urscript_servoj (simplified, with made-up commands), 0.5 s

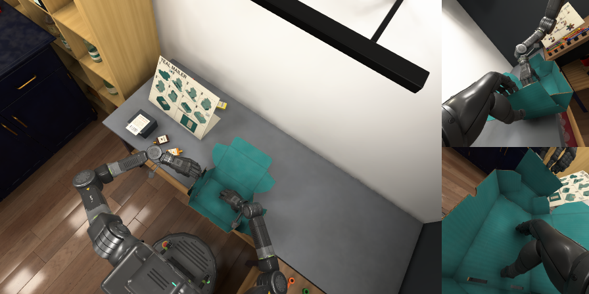R joints 51 25 -67 84 76 -58 -38, 450 -4 16, 1 2 -100, 11 99 2, 96, tips 15 -8 123, 21 106 124, 4 107 125, -12 107 121, -28 103 103. L joints 22 62 -30 102 127 -51 -73, 417 216 145, 17 -50 -85, -26 81 -53, 47, tips 15 -17 125, 21 -77 125, 4 -80 125, -12 -78 122, -27 -80 109. Torso joints 333. Base. Camera 147 -43 1374, 36 18 -91, 61 -79 8
right: servoj([0.8860, 0.4287, -1.1675, 1.4693, 1.3256, -1.0074, -0.6681])
right: rq_move(0)
right: set_thumb([0.015, -0.008, 0.123])
right: set_index([0.021, 0.106, 0.124])
right: set_middle([0.004, 0.107, 0.125])
right: set_ring([-0.012, 0.107, 0.121])
right: set_little([-0.028, 0.103, 0.103])
left: servoj([0.3863, 1.0871, -0.5301, 1.7735, 2.2084, -0.8847, -1.2724])
left: rq_move(130)
left: set_thumb([0.015, -0.017, 0.125])
left: set_index([0.021, -0.077, 0.125])
left: set_middle([0.004, -0.080, 0.125])
left: set_ring([-0.012, -0.078, 0.122])
left: set_little([-0.027, -0.080, 0.109])
set_torso([0.333])
set_base([0.000, 0.000, 0.0000])

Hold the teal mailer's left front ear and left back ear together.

right: servoj([0.8861, 0.4224, -1.1779, 1.4559, 1.3175, -1.0152, -0.6644])
right: set_thumb([0.016, -0.008, 0.123])
right: set_index([0.021, 0.106, 0.125])
right: set_middle([0.004, 0.103, 0.126])
right: set_ring([-0.012, 0.106, 0.122])
right: set_little([-0.028, 0.105, 0.102])
left: servoj([0.4197, 1.1562, -0.4980, 1.7973, 2.2690, -0.9180, -1.2340])
left: rq_move(116)
left: set_thumb([0.015, -0.013, 0.124])
left: set_index([0.021, -0.081, 0.125])
left: set_middle([0.004, -0.081, 0.125])
left: set_ring([-0.012, -0.081, 0.122])
left: set_little([-0.028, -0.083, 0.109])
set_torso([0.334])
